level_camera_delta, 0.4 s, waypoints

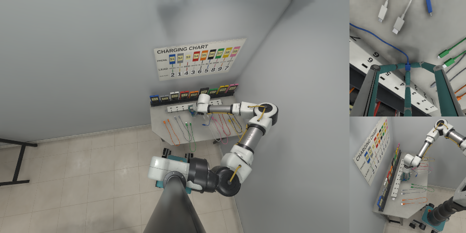R 154 1086 458, -15 98 10, -89 -9 -46, 18, tips 0 -15 199, 13 8 199, -14 9 199. Base. Camera 1100, 0 93 36, 100 0 0

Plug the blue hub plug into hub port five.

R501501499500500499482t500508497i489493496m512493495
